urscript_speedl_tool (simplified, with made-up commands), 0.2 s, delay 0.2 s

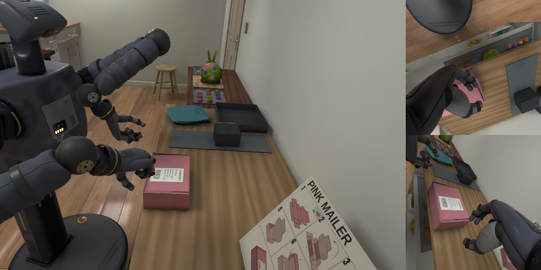R -135 447 521, 16 97 21, 58 -26 77, 39, tips 15 20 125, 24 74 125, 6 74 125, -10 40 67, -21 39 60. L -196 464 817, 87 30 38, 31 -95 4, 30, tips 15 -25 124, 23 -70 125, 6 -70 125, -10 -40 66, -21 -39 60. Base. Camera 1428, 4 50 87, 100 -8 0

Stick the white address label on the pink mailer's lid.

halt
